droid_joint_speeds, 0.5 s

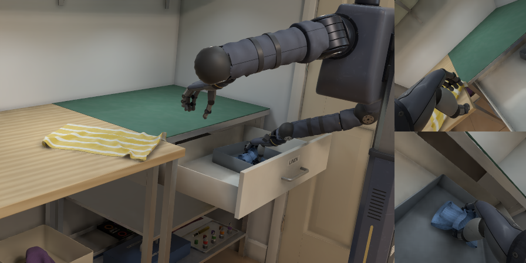R joints 2 26 -28 78 -20 -33 62, 508 -283 636, 21 -3 -98, 96 -18 21, 45, tips 15 28 127, 21 87 126, 4 90 126, -12 90 122, -28 93 108. L joints 62 61 -86 130 21 -65 75, 482 187 929, 17 -2 -98, -97 14 -17, 48, tips 15 -15 124, 21 -79 126, 4 -79 125, -12 -79 122, -28 -81 109. Torso joints 732. Base. Camera -462 1518 1336, 55 -78 -28, -80 -60 9

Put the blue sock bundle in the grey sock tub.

[0.01, 0.00, 0.00, -0.01, 0.00, 0.00, 0.00, 0.01, 0.001, -0.034, -0.008, -0.001, 0.001, 0.000, 0.000, 0.000, 0.000, -0.002, 0.010, -0.001, 0.001, 0.002, 0.000, 0.00, 0.00, 0.00, 0.00, 0.00, 0.00, 0.00, 0.50, 0.000, 0.000, 0.000, 0.000, 0.000, 0.000, 0.000, 0.000, 0.000, 0.000, 0.000, 0.000, 0.000, 0.000, 0.000, 0.000, 0.000, 0.000, 0.000]
